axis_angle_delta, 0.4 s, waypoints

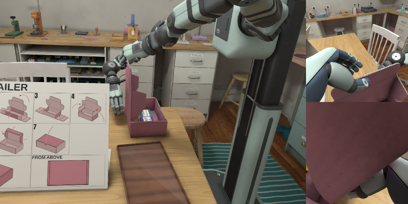R 520 21 787, -22 23 -95, 0 97 24, 52, tips 13 7 104, 18 72 105, 3 72 105, -11 72 102. L 487 76 1022, 6 -71 -71, -100 -9 0, 26, tips 13 -20 104, 18 -59 106, 4 -58 106, -11 -60 102. Base. Camera 514 985 1271, -12 -90 -41, -99 10 6

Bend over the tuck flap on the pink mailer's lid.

right position: -1.3 -0.3 -0.1; rotation: -0.01 0.24 -0.97 0.4; gripper: 5.3; thumb: -0.1 0.0 0.0; index: 0.0 -0.1 0.0; middle: 0.0 0.0 0.0; ring: 0.0 -0.1 0.0
left position: 0.3 -1.5 -3.1; rotation: 0.17 0.15 -0.98 0.1; gripper: 2.6; thumb: 0.0 0.0 0.0; index: 0.0 0.0 0.0; middle: 0.0 0.0 0.0; ring: 0.0 0.0 0.0
base: 0.0 0.0 0.0
